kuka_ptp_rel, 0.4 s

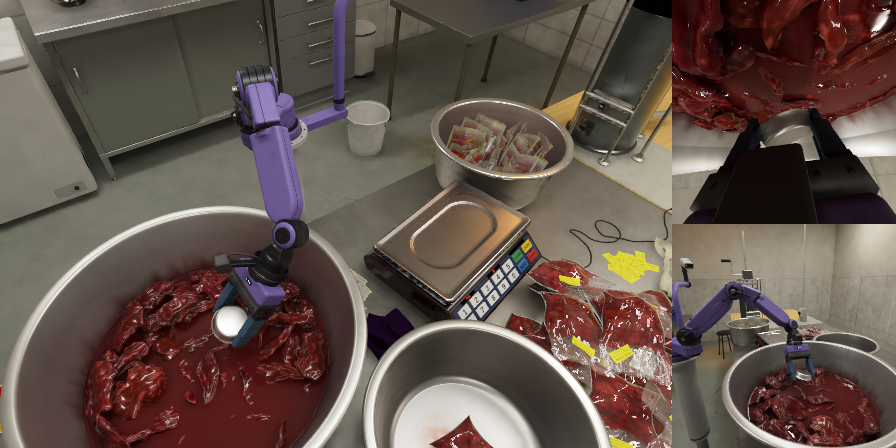R joints 49 -32 45 85 -53 51 -75, 511 -375 139, -2 -65 -76, 100 3 -5, 69. Camera 956 -435 834, -57 38 -73, 55 83 0

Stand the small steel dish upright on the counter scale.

PTP_REL {A1 2.43, A2 -6.61, A3 -8.58, A4 3.49, A5 1.36, A6 0.47, A7 8.34}
GRIP(66.6)
